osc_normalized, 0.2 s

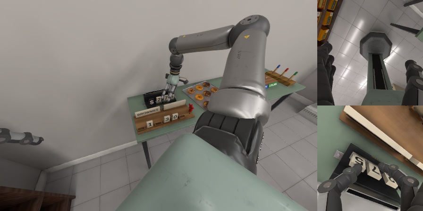R 427 -555 97, -4 11 -99, -20 97 11, 28, tips 0 -24 145, 23 100 131, 0 22 146, -23 102 130. L 392 123 350, 0 0 -100, 0 -100 0, 126, tips 0 76 145, 23 -74 147, 0 -74 147, -23 -74 147. Base. Head -48 46. Camera 108 -62 578, 46 -51 -72, -74 -67 0

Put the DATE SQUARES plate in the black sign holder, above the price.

[-0.032, 0.052, -0.001, 0.007, -0.012, -0.551, 0.54, 0.000, 0.000, 0.000, 0.000, 0.007, 0.001, 0.000, 0.000, 0.000, 0.000, 0.000, 0.000, 0.000, 0.000, 0.000, 0.000, 0.000, 0.000, -1.00, 0.000, 0.000, 0.000, 0.000, 0.000, 0.000, 0.000, 0.000, 0.000, 0.000, 0.000, 0.000, 0.000, 0.000, 0.000, 0.000, 0.000]
